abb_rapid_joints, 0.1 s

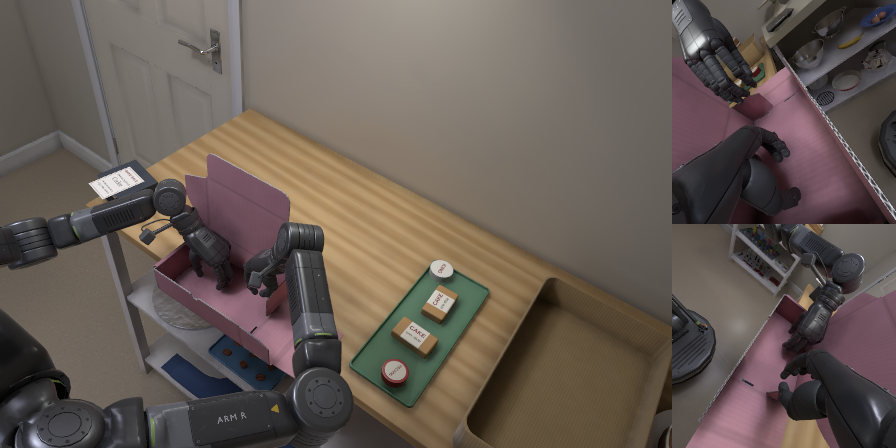R joints 73 36 -70 86 92 -76 -42, 492 -128 969, 2 -17 -99, 6 98 -17, 18, tips 20 57 115, 20 82 125, 3 99 122, -13 110 121, -28 103 102. L joints 47 19 -43 79 69 -78 -45, 498 55 878, 0 1 -100, -15 99 1, 44, tips 15 -17 125, 23 -76 126, 7 -76 125, -10 -40 66, -21 -40 59. Torso joints 339. Base. Camera -51 -589 1893, 62 36 -70, 58 -81 9
T_ROB_R: MoveAbsJ [72.9,36.4,-70.1,86.2,91.9,-76.3,-42.1], vmax, fine, tool0;
T_ROB_R: g_MoveTo 18.4;
T_ROB_R: Set_thumb [19.7,56.9,114.6];
T_ROB_R: Set_index [20.2,81.7,125.0];
T_ROB_R: Set_middle [2.8,99.0,121.8];
T_ROB_R: Set_ring [-12.7,109.7,120.6];
T_ROB_R: Set_little [-27.7,103.2,102.5];
T_ROB_L: MoveAbsJ [47.0,19.5,-42.8,79.1,68.6,-78.3,-45.3], vmax, fine, tool0;
T_ROB_L: g_MoveTo 44.0;
T_ROB_L: Set_thumb [15.0,-17.3,124.7];
T_ROB_L: Set_index [23.3,-76.3,125.6];
T_ROB_L: Set_middle [6.8,-76.2,125.3];
T_ROB_L: Set_ring [-10.0,-40.2,65.8];
T_ROB_L: Set_little [-21.2,-39.5,59.1];
Set_torso [339.2];
Set_base [0.0,0.0,0.0];

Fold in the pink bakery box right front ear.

T_ROB_R: MoveAbsJ [68.1,51.2,-67.4,104.5,92.8,-67.9,-29.8], vmax, fine, tool0;
T_ROB_R: g_MoveTo 42.1;
T_ROB_R: Set_thumb [16.0,23.9,124.0];
T_ROB_R: Set_index [21.2,77.5,125.0];
T_ROB_R: Set_middle [3.9,90.8,124.4];
T_ROB_R: Set_ring [-12.7,103.0,121.6];
T_ROB_R: Set_little [-27.8,100.4,103.9];
T_ROB_L: MoveAbsJ [46.7,19.1,-44.1,78.1,66.9,-78.0,-45.1], vmax, fine, tool0;
T_ROB_L: g_MoveTo 51.4;
T_ROB_L: Set_thumb [15.0,-17.3,124.8];
T_ROB_L: Set_index [22.5,-86.4,126.6];
T_ROB_L: Set_middle [7.2,-82.0,126.9];
T_ROB_L: Set_little [-20.9,-39.5,59.2];
Set_torso [338.2];
Set_base [0.0,0.1,0.0];
